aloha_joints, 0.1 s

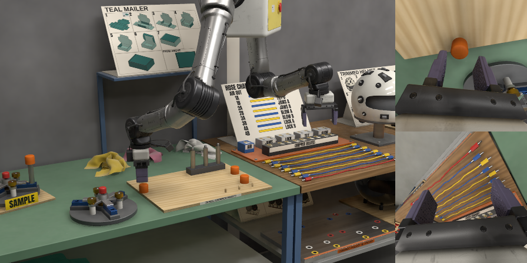R joints -3 -2 -139 106 3 -110 35, -253 -1 222, -4 -4 -100, 96 26 -5, 94. L joints -2 39 -37 95 30 -70 -121, 306 301 69, 0 0 -100, -42 91 0, 46. Torso joints 604. Base. Camera -420 1914 672, 30 -92 -25, -95 -30 -2
[-0.043, 0.679, -0.649, 1.665, 0.528, -1.230, -2.116, 0.49, -0.061, -0.038, -2.432, 1.855, 0.054, -1.919, 0.617, 1.00, 0.604, 0.000, 0.000, 0.000]

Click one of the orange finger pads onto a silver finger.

[-0.042, 0.666, -0.657, 1.655, 0.517, -1.223, -2.112, 0.49, -0.060, -0.038, -2.432, 1.854, 0.054, -1.918, 0.617, 1.00, 0.604, 0.000, 0.000, 0.000]
